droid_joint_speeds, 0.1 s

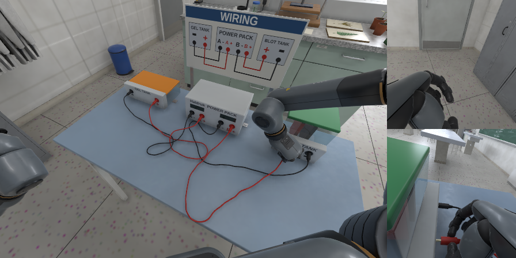R joints 93 84 -122 106 -96 86 16, 395 -420 42, 23 -27 -93, -87 -48 -8, 1, tips 16 32 108, 25 54 109, 6 45 64, -14 43 57. L joints 67 102 -87 127 -128 97 19, 397 463 111, 57 41 -71, 70 -70 15, 13, tips 17 -26 107, 26 -67 109, 6 -44 75, -13 -40 67. Torso joints 616. Base. Head -12 49. Camera 126 -16 568, 65 -13 -75, -20 -98 0

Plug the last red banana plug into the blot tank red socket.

[-0.02, -0.07, 0.01, -0.05, -0.11, -0.04, 0.27, 1.00, 0.005, 0.013, -0.007, 0.000, -0.015, -0.011, 0.000, 0.000, 0.000, 0.000, 0.000, 0.000, 0.00, 0.00, 0.00, 0.00, 0.00, 0.00, 0.00, 0.87, 0.000, 0.000, 0.000, 0.000, 0.000, 0.000, 0.000, 0.000, 0.000, 0.000, 0.000, 0.000, 0.000, 0.000, 0.000, 0.00, 0.00, 0.00]
